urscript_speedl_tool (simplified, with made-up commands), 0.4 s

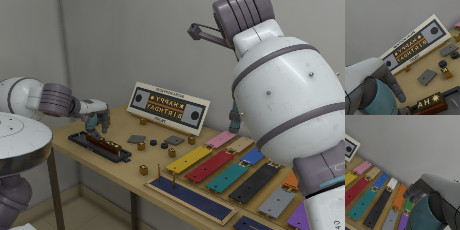R 176 275 670, 0 100 0, 64 0 77, 119, tips 21 -14 152, 30 130 154, 6 130 155. L -247 495 1041, 6 94 32, -44 32 -84, 4, tips 21 -40 153, 24 -75 154, 9 -54 87. Base. Camera 562, 0 38 92, 100 -1 0

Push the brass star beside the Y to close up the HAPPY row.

right: speedl(in_tool([0.000, 0.000, 0.000, 0.00, 0.00, 0.00]), a=5)
right: rq_move(0)
right: set_thumb([0.000, 0.000, 0.000])
right: set_index([0.000, 0.000, 0.000])
right: set_middle([0.000, 0.000, 0.000])
left: speedl(in_tool([-0.017, -0.002, -0.007, -0.05, 0.04, 0.03]), a=5)
left: rq_move(238)
left: set_thumb([0.000, 0.007, 0.002])
left: set_index([-0.003, -0.011, 0.000])
left: set_middle([0.000, 0.003, 0.009])
set_base([0.000, 0.000, 0.000])
